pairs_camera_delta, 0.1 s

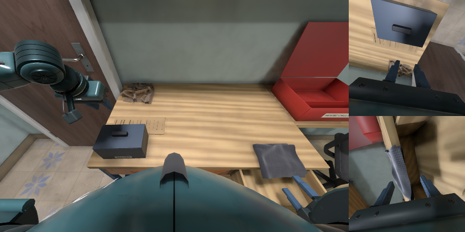R 438 260 460, -1 -50 87, -2 87 50, 69. L -250 -35 431, 0 31 95, -100 0 0, 38. Base. Head 0 49. Camera 1297, 0 -66 -75

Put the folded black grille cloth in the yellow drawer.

R: position x=+0 y=-6 z=+7 rotation rx=-0.1 ry=+0.0 rz=+0.0 | L: position x=+0 y=+0 z=+0 | base forward=+0 left=+0 turn_left=+0.0
